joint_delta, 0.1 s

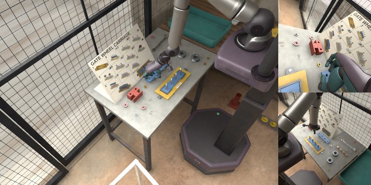R joints -14 69 13 107 -12 -29 -17, 447 245 869, -2 0 -100, 71 70 -1, 16, tips 17 25 106, 17 68 108, 7 43 74, -10 40 66, -21 39 60. Torso joints 880. Base. Camera -74 897 1883, 41 -42 -81, -76 -65 -6

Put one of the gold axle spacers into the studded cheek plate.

R418529467445656485520497t500502499i501497499m500500499r500500499l500500499
